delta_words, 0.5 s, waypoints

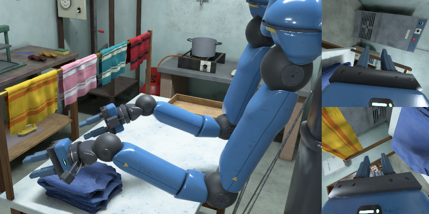R -229 553 1070, -89 31 -32, 36 93 -8, 34. L -325 546 828, -93 35 7, -35 -94 8, 35. Base. Camera 759, 2 39 92, 100 -5 0

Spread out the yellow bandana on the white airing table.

R left 11 up 10 away 19 cw 2 tipleft 15 open 6 L left 11 up 5 away 31 tipaway 2 cw 1 tipleft 12 open 3 B500500500
